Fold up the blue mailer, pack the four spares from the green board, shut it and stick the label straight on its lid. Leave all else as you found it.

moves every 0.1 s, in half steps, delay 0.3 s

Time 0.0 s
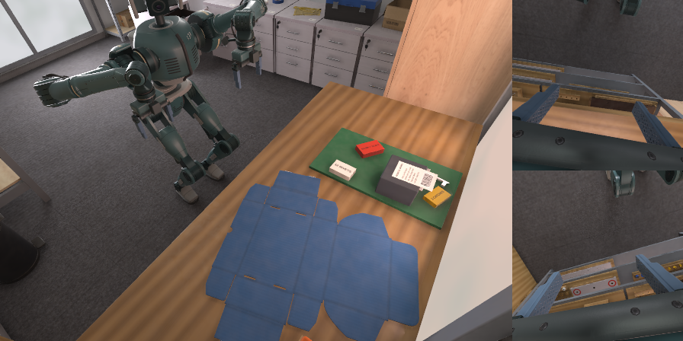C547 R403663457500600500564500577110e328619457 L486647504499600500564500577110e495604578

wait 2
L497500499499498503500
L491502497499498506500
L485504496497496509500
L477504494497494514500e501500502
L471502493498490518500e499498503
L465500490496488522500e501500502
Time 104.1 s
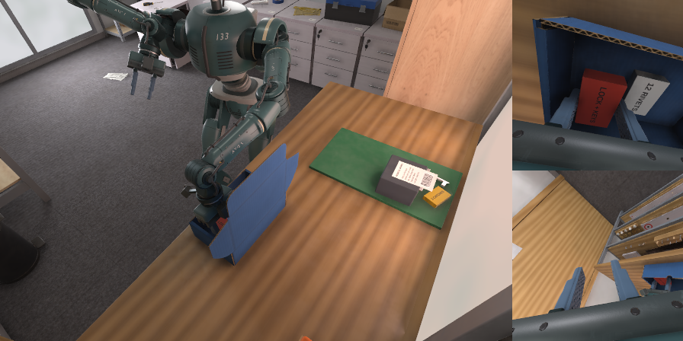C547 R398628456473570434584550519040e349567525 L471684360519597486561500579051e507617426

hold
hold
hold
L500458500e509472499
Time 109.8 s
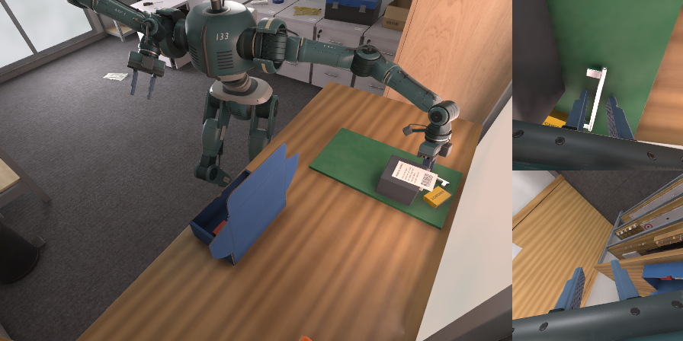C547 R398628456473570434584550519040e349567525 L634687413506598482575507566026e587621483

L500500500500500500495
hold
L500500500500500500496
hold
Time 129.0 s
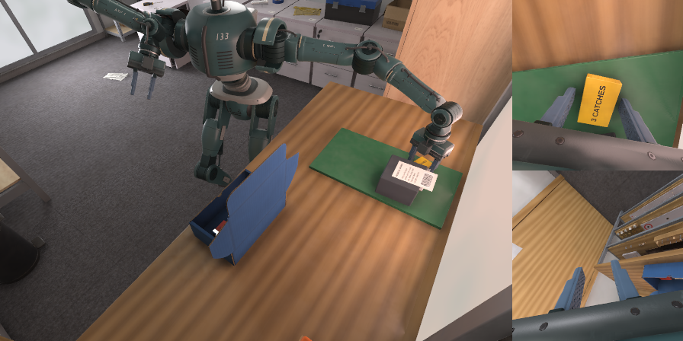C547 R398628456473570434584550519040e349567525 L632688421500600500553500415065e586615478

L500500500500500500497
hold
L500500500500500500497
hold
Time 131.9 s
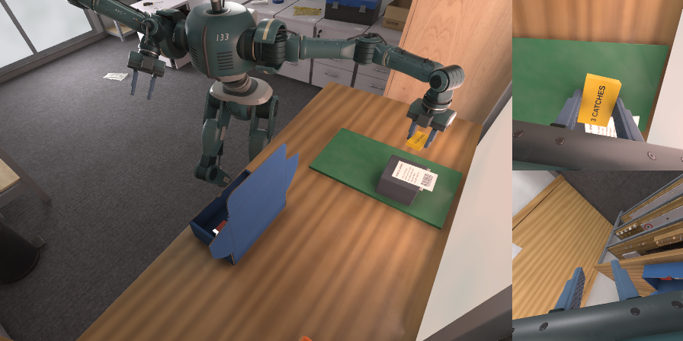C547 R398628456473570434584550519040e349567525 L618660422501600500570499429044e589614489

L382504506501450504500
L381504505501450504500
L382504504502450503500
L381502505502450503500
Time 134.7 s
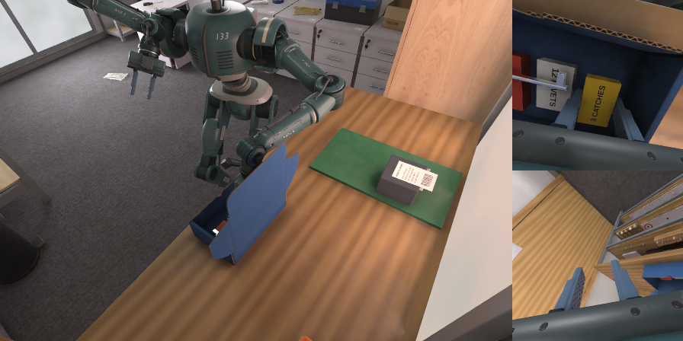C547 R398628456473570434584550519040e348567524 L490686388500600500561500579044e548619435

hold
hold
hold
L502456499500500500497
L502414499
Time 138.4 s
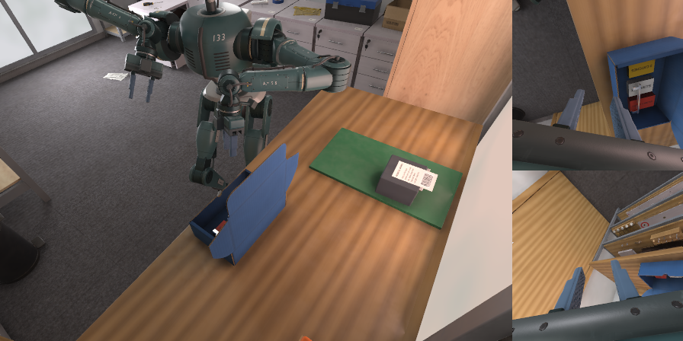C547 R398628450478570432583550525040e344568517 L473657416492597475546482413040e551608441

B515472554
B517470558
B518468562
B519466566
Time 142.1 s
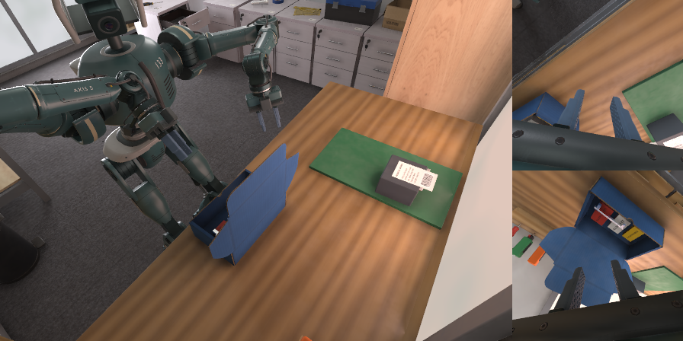C547 R451628381555574461496549587040e369570351 L507657442516597481598486512040e506608527

R538504398516458535500e538522492 L538474424468544521500
R536506402517460529500e553518496 L538476427466542518500
R535504407517462525497 L537478432466538513500
R531502420514466522500 L532480443469530511500
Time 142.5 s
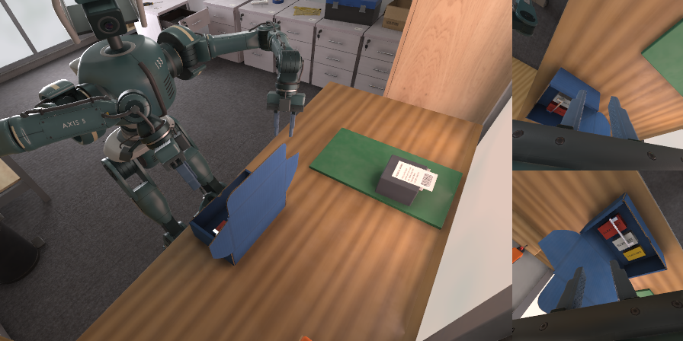C547 R459630358537591483459533585037e367580344 L515651425487592463597504478034e508612518

R527502432513472516500 L526484452472524509500
R524502438513474513500 L525484455474522508500
R520502443512478511500 L523486458476520507500
R513502465507486507500 L512494475485512503500
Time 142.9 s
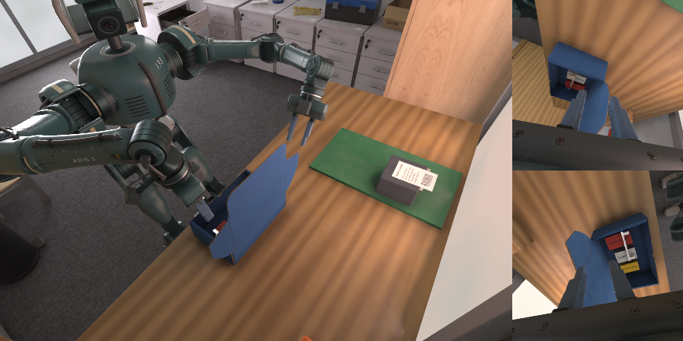C547 R466632338519598504432511573034e380585344 L523646410464578449587507450034e508617504

R504500488
L501498502
hold
L502500499
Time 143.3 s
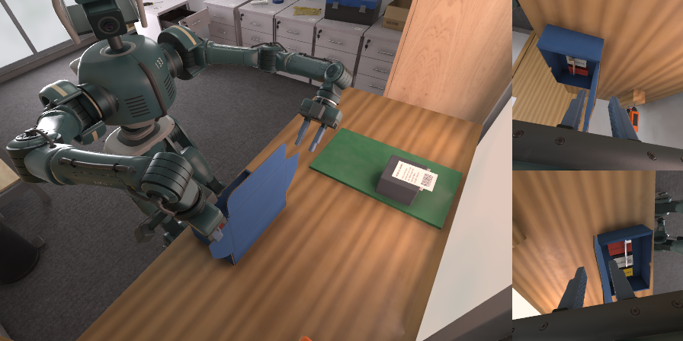C547 R470633328510598515422498562034e395589348 L527644402453567443579502439034e507619492

hold
hold
R497498499
hold
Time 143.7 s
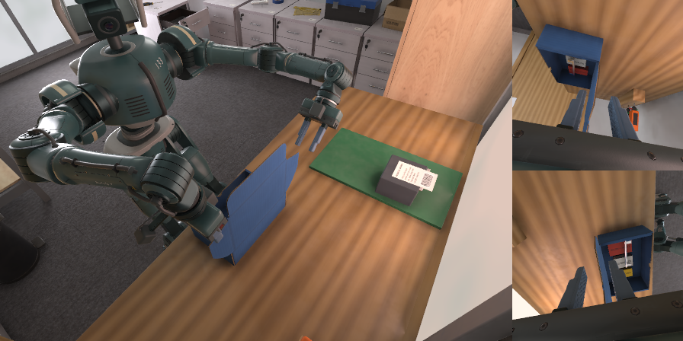C547 R470633328509598515421498561034e396589348 L527643402453567442579501438034e507619493

hold
hold
R501524504500500500496 L491512489500500500496
R503548508499500498500e491510489 L480526480
R503560508499500498496 L473532474499500498495
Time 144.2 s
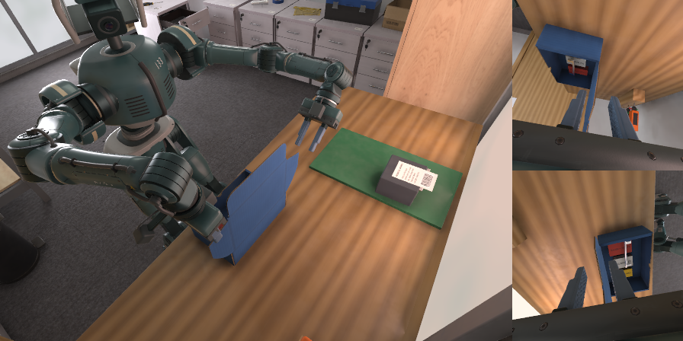C547 R469633328510598515421498561034e395589348 L527643402454567442579501438034e507619493

R504558509 L476530475e499510498
R501558509499500498496 L476530475499500498495
R503554508 L477526477
R501534504 L486518486
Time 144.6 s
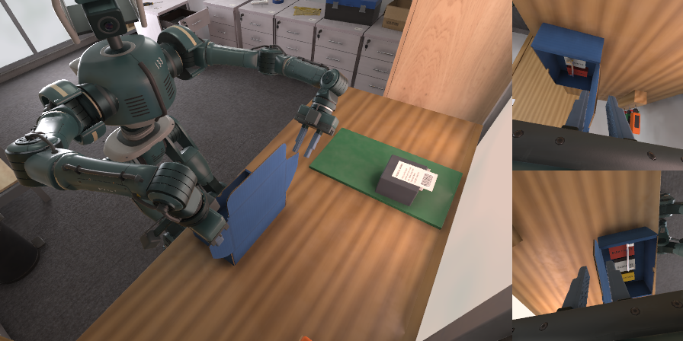C547 R470641329510598514421499561026e393591346 L524648399454567442579501438027e507621492

hold
hold
R501498502500502500495 L500500500498500501495
hold
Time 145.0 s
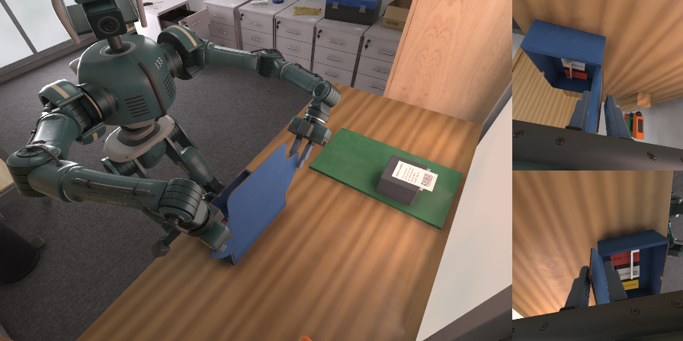C547 R470651331511598514421500561022e392595344 L519653394454567442579500438022e506623491

R500500500500500500495 L500500500500500500495
hold
R500500500500500500496 L500500500500500500496
L500500500
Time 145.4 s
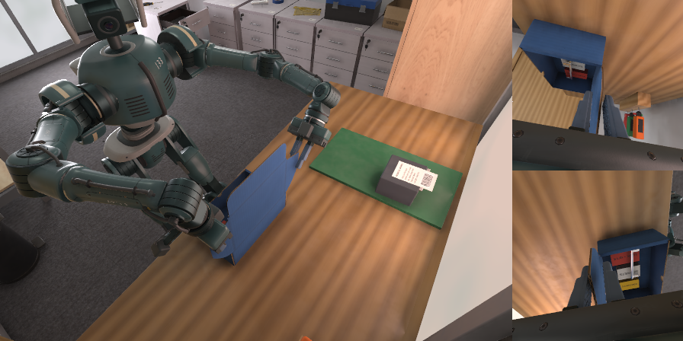C547 R470651331511598514421500562017e392595344 L519653394454567441579500438017e506624491

R500500500500500500497 L500500500500500500497
hold
hold
hold
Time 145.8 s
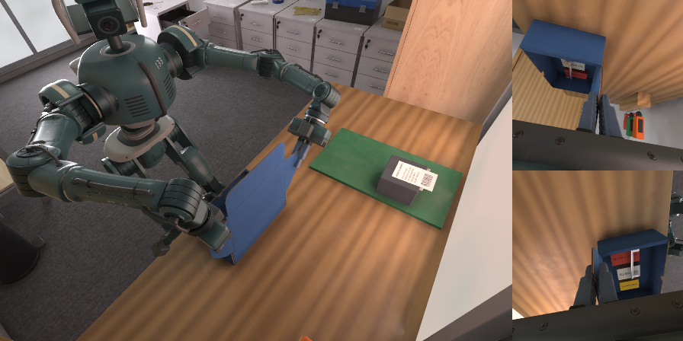C547 R470651331511598514421500562007e392595344 L519653394454567441579500438006e506624491

R494500506500524500500 L493500504502476499500
R487500513500548500500 L485500510502450499500
R486502519500560500500e462482494 L477500513499440498500
R488502518500560500500e469480497 L478502510497442499500
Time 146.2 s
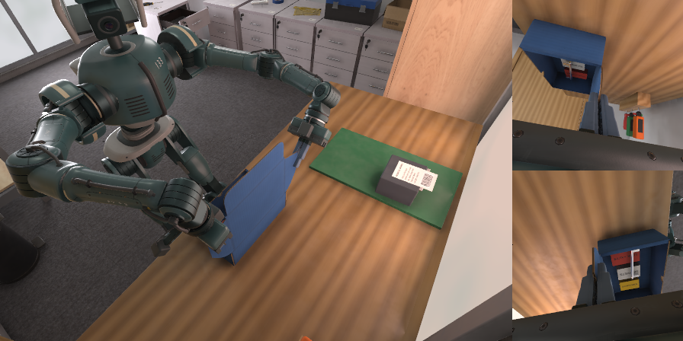C547 R470651331511598513423500563002e392595344 L519653394455567441580500440002e506624491

R489502519501558497500e472480497 L476502507497444499500
R489502519501556497500 L474502505496446498500
R492504520499554496500 L473504503494448499500e499490517
R492504520499554496500 L475504502494448499500e499510498
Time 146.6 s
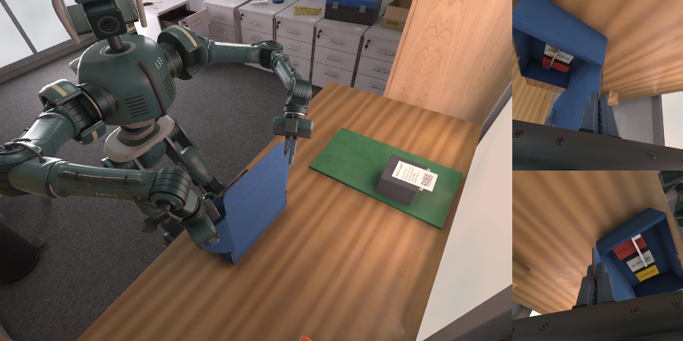C547 R468651334517598506456502590002e385592343 L515654396485567427598498479002e508623508

R493504522501556494500 L476506499493446497500
R496506522500558493500 L477506494492444498500
R497506524501560490500e496476508 L478508493490442499500
R498506523501560490500 L478508493489442498500
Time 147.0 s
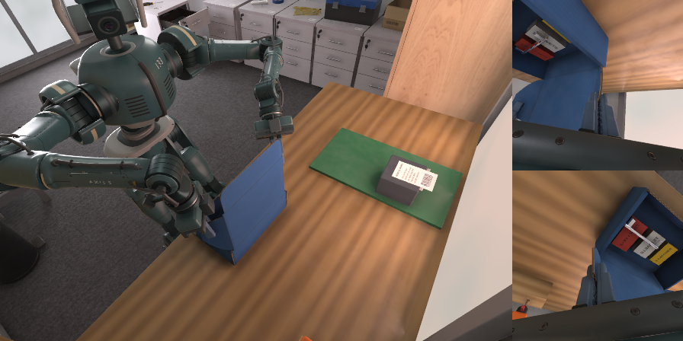C547 R466651338522597498489505599003e379588343 L510654397513564425599496514002e508621514

R498508523501558487500 L480508492486442497500
R501510523501558483500e500502500 L479510490482442495500
R496516522496548476500e491510494 L479516494476452489500
R488524522487536466500e477522487 L478522503470466477500
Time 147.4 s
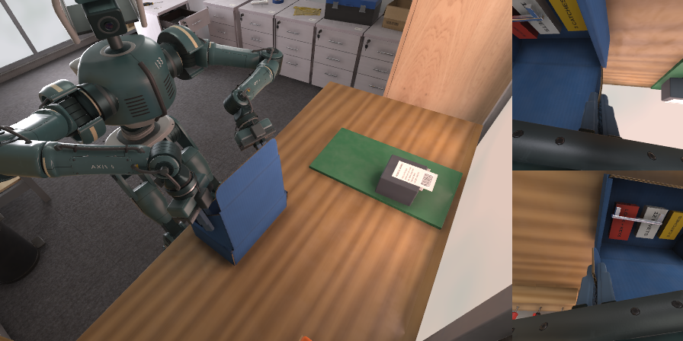C547 R465652344527595484537505593003e377584344 L504655396550557434581496558002e507627503

R480532520478520459500e468536481 L481530510466480467500
R478538517472506458500 L484534515466492460500
R482530512478500467500 L490528514473500467500e489530505
R490516507491500482500 L496514508
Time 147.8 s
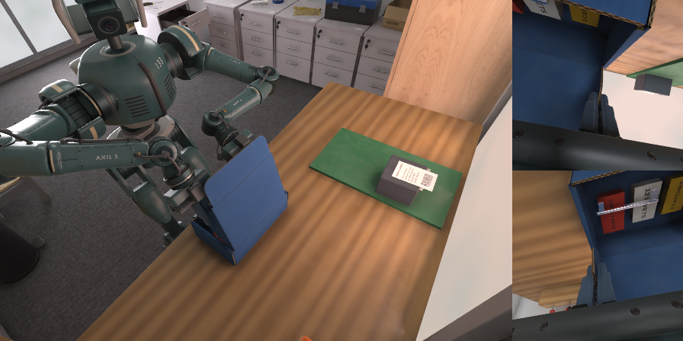C547 R464656349540585466564500577003e375585343 L499659396575535444560501580002e503637488

L501502502498498497500
hold
L504498499500498500500
hold
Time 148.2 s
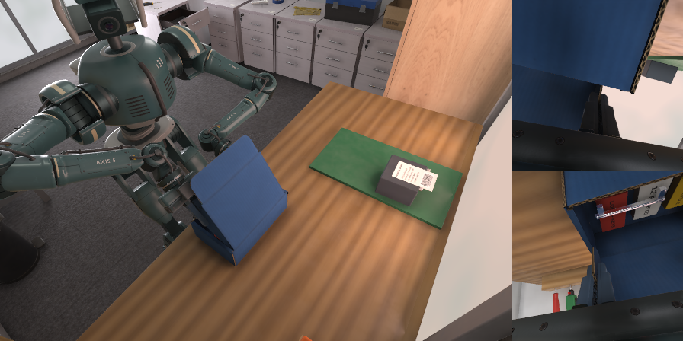C547 R461660352556570455564499577003e371592340 L496663398579512440560502580002e500644488

R497502499503500501513
hold
hold
hold
R491486508500500500506e485506496
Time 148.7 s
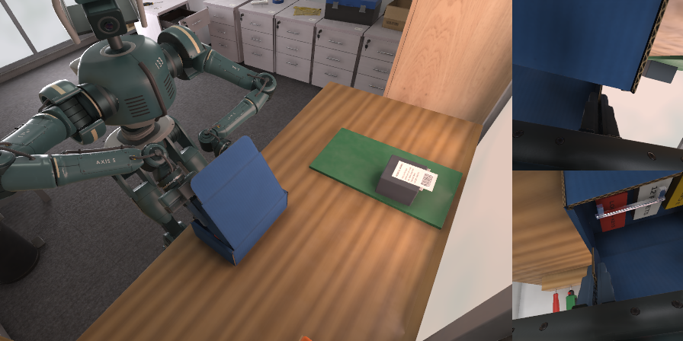C547 R461660351555571455564499577007e371592340 L497663398579513440560502580002e500644488

R471460524e469504497
R457442529498496504500
R456438517494486513500 L501500502499500498500
R462440497492474527504
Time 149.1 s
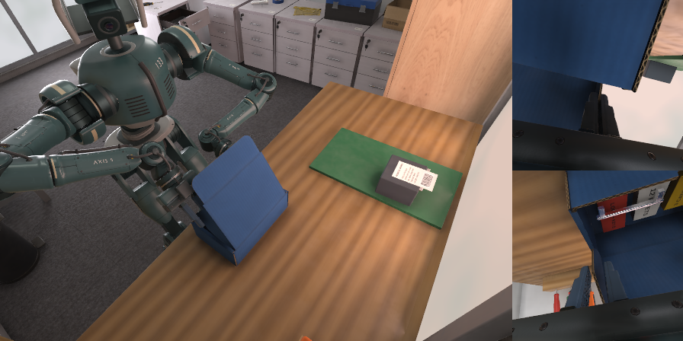C547 R460658353555571456564498577022e370593340 L497663398579513441560502580002e500644488

R466442477488462539500
R476444468487452542503 L500500500499502498500
R490448466488448544500
R505454468490446543504e512470511
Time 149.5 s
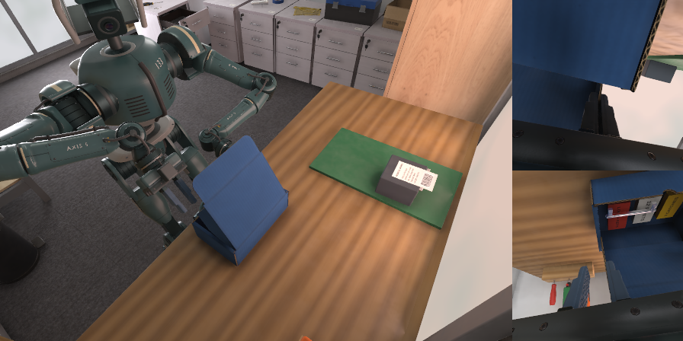C547 R451647355552575459555507583026e359589341 L497663398579513441560501580002e500644488

R523460470492444542500
R537468473492444539506
R549472477495442537500
R556476487499442534500 L500500500499502498500
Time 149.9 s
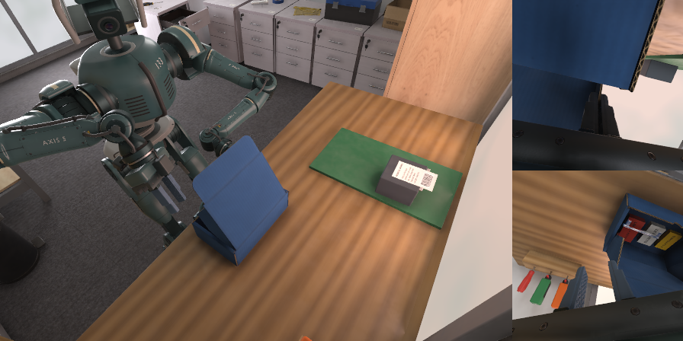C547 R449635348540587469516526595033e355584343 L497663398579513440560501580002e501644489

R557480498501444531500
R555490521500450526506e584486521
R554498546502456521500e580488526 L500498500
R551506569502462518500e576494528 L501498502500502500500
